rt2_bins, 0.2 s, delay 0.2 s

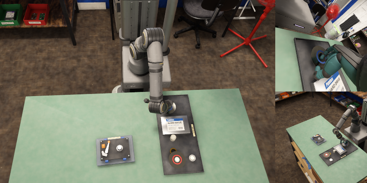R 355 130 31, 1 0 -100, -60 80 0, 16, tips 13 16 91, 16 52 92, 5 37 55. Base. Camera 899 -91 1190, -50 5 -87, 5 100 3

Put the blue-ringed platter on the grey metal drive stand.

0 130 125 140 128 128 126 249 128 128 128 128 128 128 128 128 128 128 128 128
